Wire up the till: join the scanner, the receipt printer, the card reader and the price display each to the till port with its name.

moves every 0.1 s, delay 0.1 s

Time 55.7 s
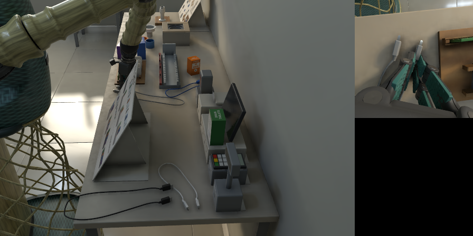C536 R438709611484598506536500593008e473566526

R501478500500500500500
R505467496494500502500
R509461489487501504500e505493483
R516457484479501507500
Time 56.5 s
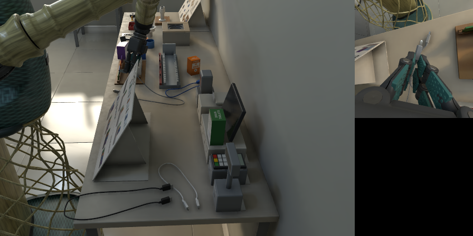C536 R448679601467587464534547581008e473560521

R520462478469502511500
R518468480474508512500
R518472482479515513500
R517479482483522513500
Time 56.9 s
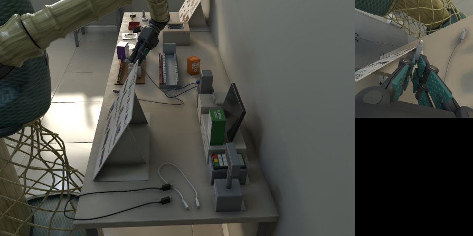C536 R456663592449559438529580553008e472563526

R516485482487527512500
R515490482488528511500
R515492483489529511500
R515494484490529512500
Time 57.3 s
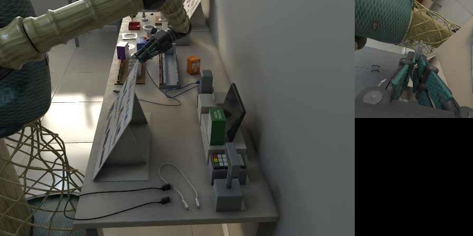C536 R463657584418537456529592525008e478568515

R516494484492529513500
R515495484495529515500
R515494484498529516500
R516495485500529516500
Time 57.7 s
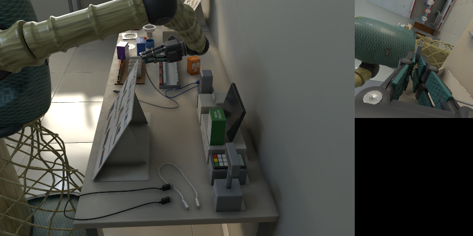C536 R469654577401516493515599506008e485573495

R517495486501529515500
R518499488501529515500
R520503491501530515500
R522508495501531511500
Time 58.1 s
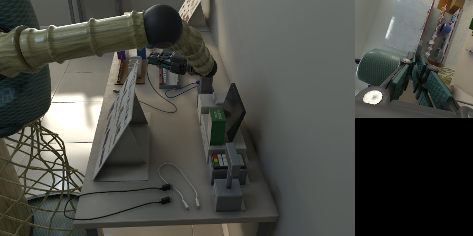C536 R476653572405496530497600505008e488580470

R523513498500532505500
R524516501500533502500
R525520503500534501500
R526524505500534500500
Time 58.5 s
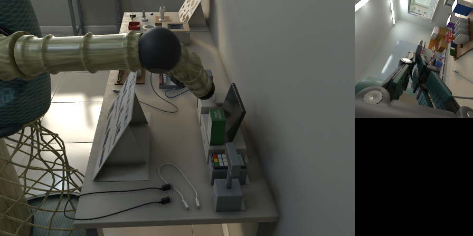C536 R487659571434486574491599510008e487588447

R526525506500533500500
R524525506499533500500
R522526505497532499500
R520533503491529498500e488535468
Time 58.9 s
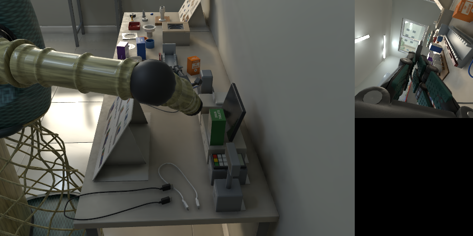C536 R499670573477487596496599513008e483601429

R520540502486526498500e489532475
R515537501486521499500e490531481
R508529500488515499500e490530483
R503515500492508499500e492521487
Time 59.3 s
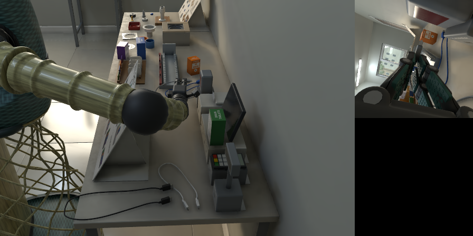C536 R505684574508502600500600498008e478616419

R499505500497503500500e496509493
hold
hold
hold
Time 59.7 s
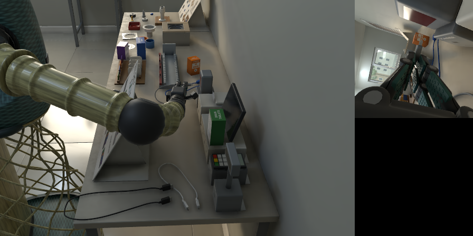C536 R506688574515509598500600491008e476621416

R500500501
R499500502
R499499502
hold
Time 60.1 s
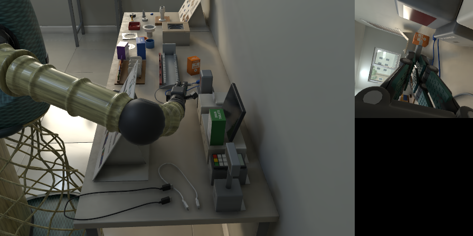C536 R506688574515509598500600491008e476621416

hold
hold
R500510500
R500522500
R501530499
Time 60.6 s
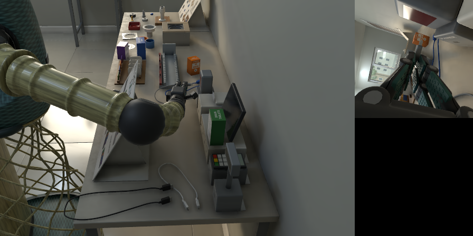C536 R506689574515509598500600491008e476622416

R501533499
R503528500
R505518501
R506509500500500499500
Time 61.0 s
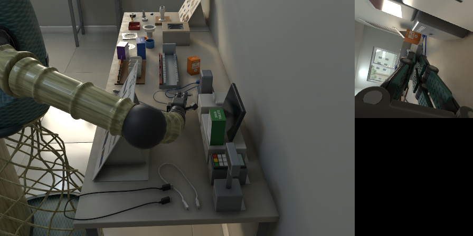C536 R507702574515508599500600491008e477628420

R506503500
R504500501
hold
hold
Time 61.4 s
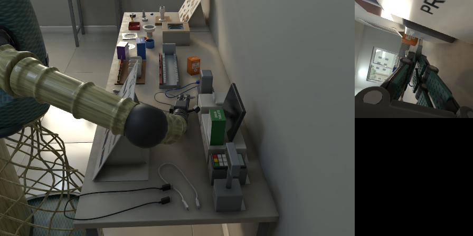C536 R509705574515508599501600492008e478629422

hold
R502499500
R505500501
R506500501
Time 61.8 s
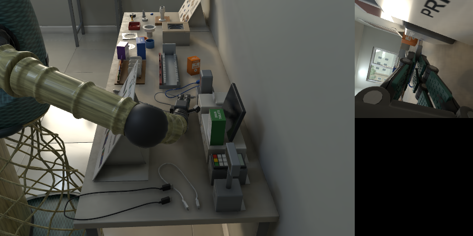C536 R510704574515508599500600492008e478629422

R505500501
R505499500500500500500
hold
hold
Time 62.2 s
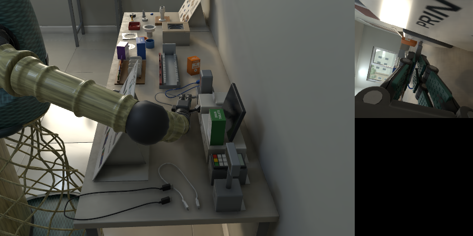C536 R511705574514508599500600491008e479628424

hold
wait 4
R508499500
R512499500
R512499500
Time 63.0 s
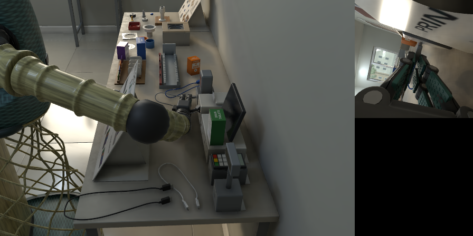C536 R512705574514508599500600491008e479627424

hold
hold
R502499500
R498500500
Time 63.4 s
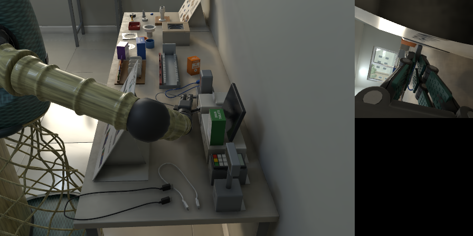C536 R513705574513508599500600491008e479627425

R497500499
R497500500
hold
hold
